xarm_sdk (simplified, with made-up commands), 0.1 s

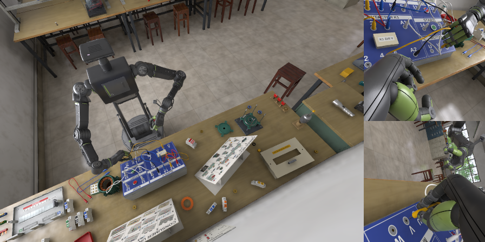R 540 -125 885, 24 52 -82, -68 70 24, 0, tips 13 43 123, 20 59 128, 3 48 124, -13 47 122, -28 49 109. L 389 105 931, -23 -74 -63, -96 27 3, 12, tips 17 -28 106, 17 -66 108, 6 -43 74, -10 -40 66, -21 -39 59. Base. Camera 1064 92 2018, -47 19 -86, 44 89 -4
right.set_servo_cartesian([539.6, -124.5, 884.8, 163.6, 31.3, -144.5])
right.set_gripper_position(0)
right.move_thumb(12.9, 43.1, 123.4)
right.move_index(20.2, 58.8, 127.7)
right.move_middle(3.3, 48.1, 124.5)
right.move_ring(-12.8, 47.3, 121.7)
right.move_little(-27.9, 48.7, 109.0)
left.set_servo_cartesian([388.8, 105.0, 930.8, 176.9, -50.9, -103.4])
left.set_gripper_position(105)
left.move_thumb(17.1, -27.8, 106.5)
left.move_index(17.3, -66.1, 107.7)
left.move_middle(6.4, -43.1, 73.7)
left.move_ring(-9.6, -39.9, 66.0)
left.move_little(-21.4, -39.3, 59.3)
base.move(0.0, 0.0, 0.0)

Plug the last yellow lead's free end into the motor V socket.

right.set_servo_cartesian([540.6, -128.3, 883.7, 163.6, 31.3, -144.6])
right.move_thumb(17.1, 62.2, 115.3)
right.move_index(19.5, 38.5, 120.6)
right.move_middle(4.2, 44.6, 122.8)
right.move_ring(-12.8, 48.0, 121.7)
right.move_little(-27.8, 49.2, 109.0)
left.set_servo_cartesian([388.9, 105.1, 930.7, 176.8, -50.9, -103.2])
left.set_gripper_position(109)
left.move_thumb(17.2, -27.5, 106.3)
left.move_index(17.3, -65.9, 107.6)
left.move_middle(6.3, -43.2, 73.9)
left.move_ring(-9.6, -39.9, 66.1)
left.move_little(-21.3, -39.1, 59.3)
base.move(0.0, -0.2, 0.0)
